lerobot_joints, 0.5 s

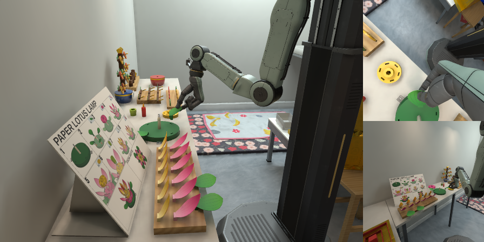R joints 53 2 113 12 -111 133, 398 -302 86, 75 4 -67, -67 5 -74, 0, tips 20 45 148, 23 62 150, 8 53 80, -13 50 71. Torso joints 650. Base. Camera 624 878 517, -18 -91 -38, -98 19 0
{"j1.pos": 52.6, "j2.pos": 2.0, "j3.pos": 113.4, "j4.pos": 12.1, "j5.pos": -111.2, "j6.pos": 132.8, "grip.pos": 0, "thumb_x.pos": 19.9, "thumb_y.pos": 45.2, "thumb_z.pos": 148.3, "index_x.pos": 22.6, "index_y.pos": 62.4, "index_z.pos": 150.4, "middle_x.pos": 8.4, "middle_y.pos": 52.6, "middle_z.pos": 79.8, "ring_x.pos": -13.2, "ring_y.pos": 50.5, "ring_z.pos": 70.6, "t1.pos": 650.2, "forward.pos": 0.0, "left.pos": 0.0, "turn_left.pos": 0.0}

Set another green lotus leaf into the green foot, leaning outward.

{"j1.pos": 53.2, "j2.pos": 2.0, "j3.pos": 111.6, "j4.pos": 12.3, "j5.pos": -109.7, "j6.pos": 135.6, "grip.pos": 0, "thumb_x.pos": 21.3, "thumb_y.pos": 49.8, "thumb_z.pos": 147.2, "index_x.pos": 22.9, "index_y.pos": 58.4, "index_z.pos": 148.9, "middle_x.pos": 8.4, "middle_y.pos": 52.6, "middle_z.pos": 80.2, "ring_x.pos": -13.2, "ring_y.pos": 50.0, "ring_z.pos": 71.0, "t1.pos": 650.2, "forward.pos": 0.0, "left.pos": 0.0, "turn_left.pos": 0.0}
